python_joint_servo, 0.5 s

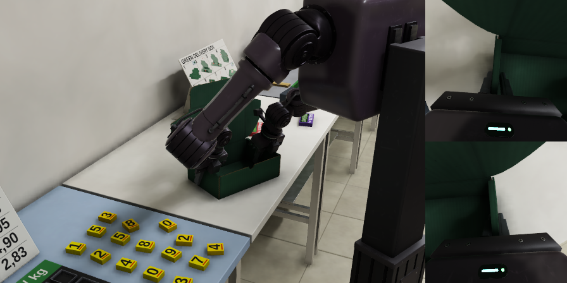R joints 22 31 -58 92 -30 -61 90, 475 -101 24, 41 -1 -91, -3 -100 0, 9. L joints 23 38 -58 94 -33 -55 90, 483 141 25, 41 -1 -91, -3 -100 0, 17. Torso joints 914. Base. Camera -627 982 783, 71 -57 -41, -62 -78 0
right.servo_j([0.382, 0.547, -1.005, 1.614, -0.519, -1.070, 1.571])
right.gripper.move(0.009)
left.servo_j([0.407, 0.657, -1.005, 1.633, -0.575, -0.953, 1.576])
left.gripper.move(0.017)
torso.move(0.914)
base.move(0.000, 0.000, 0.000)

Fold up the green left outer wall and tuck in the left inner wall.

right.servo_j([0.457, 0.480, -0.968, 1.464, -0.545, -0.999, 1.502])
right.gripper.move(0.000)
left.servo_j([0.468, 0.575, -0.969, 1.502, -0.599, -0.937, 1.546])
